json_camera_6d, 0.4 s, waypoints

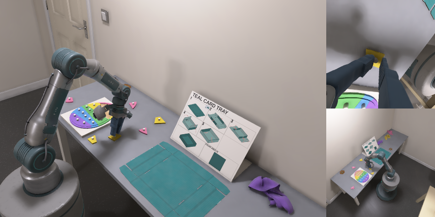R -276 138 1483, -22 92 32, -48 18 -86, 17. Base. Camera 1768, 5 -82 -57
{"arm": {"position": [-0.276, 0.138, 1.483], "rotation": [0.849, 0.339, -0.405, -0.482, 0.183, -0.857], "gripper": 0.017}, "base": [0.000, 0.000, 0.000]}

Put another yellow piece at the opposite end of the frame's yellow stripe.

{"arm": {"position": [-0.277, 0.153, 1.494], "rotation": [0.849, 0.339, -0.405, -0.482, 0.183, -0.857], "gripper": 0.017}, "base": [0.000, 0.000, 0.000]}
